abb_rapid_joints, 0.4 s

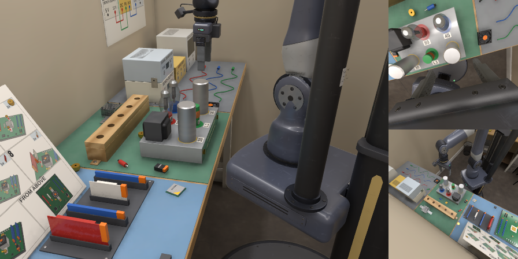R joints -2 7 101 1 71 -31, 387 13 222, 1 1 -100, 54 -84 0, 85. Torso joints 461. Base. Camera -297 705 517, 64 -60 -48, -69 -72 -2
MoveAbsJ [-1.7,6.8,101.4,0.7,71.0,-31.5], vmax, fine, tool0;
g_MoveTo 84.6;
Set_torso [461.0];
Set_base [0.0,0.0,0.0];

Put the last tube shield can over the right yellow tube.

MoveAbsJ [0.0,2.8,100.1,0.6,76.5,-33.2], vmax, fine, tool0;
g_MoveTo 90.0;
Set_base [0.0,0.1,0.0];
